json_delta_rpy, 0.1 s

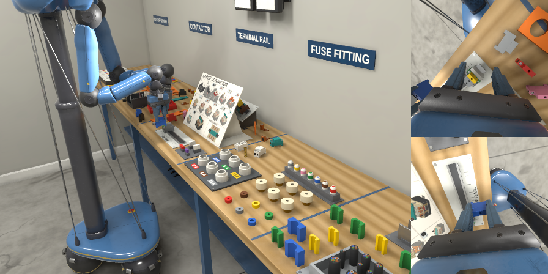R 330 -215 985, 0 0 -100, -96 -27 0, 31. L 346 -33 956, -27 -14 -95, 63 73 -28, 59. Base. Camera 251 -2064 1623, 14 91 -38, 98 -19 -8

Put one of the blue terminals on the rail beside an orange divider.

{"right": {"grip": 0.00}, "left": {"position": {"x": -0.5, "y": 1.9, "z": -0.2}, "rotation": {"roll": -1.3, "pitch": -0.2, "yaw": -3.9}}}
